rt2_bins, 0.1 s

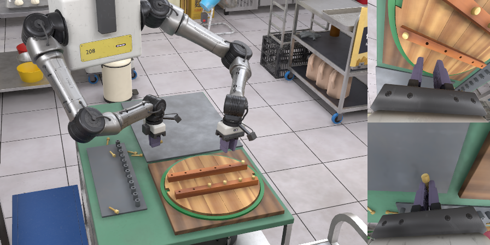R 221 126 894, 0 0 -100, 100 0 0, 5. L 492 289 973, 0 -10 -99, 0 -99 10, 24. Base. Camera 1705 -666 1982, -73 46 -51, 52 85 1

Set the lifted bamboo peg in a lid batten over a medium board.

0 133 124 133 140 128 128 254 112 112 129 116 127 128 189 128 128 128
